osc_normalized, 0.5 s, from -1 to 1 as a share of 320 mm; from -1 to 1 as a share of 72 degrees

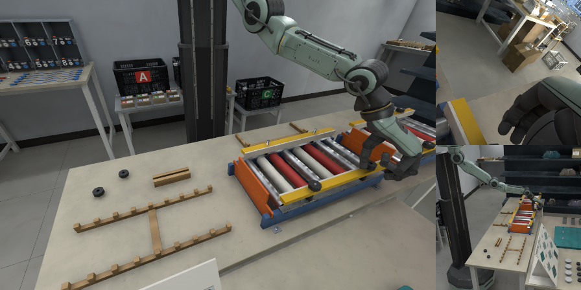R 607 537 119, 0 -1 -100, 60 80 0, 40, tips 13 23 149, 31 82 150, 7 82 149, -14 48 80. Base. Camera 1017 83 487, -81 0 -59, -1 100 2

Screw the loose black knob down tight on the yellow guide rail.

[-0.131, -0.003, -0.001, 0.000, 0.003, 0.000, 0.55, 0.014, 0.015, -0.002, 0.000, 0.000, 0.000, 0.003, 0.002, 0.003, 0.000, 0.000, 0.000, 0.000, 0.000, 0.001]
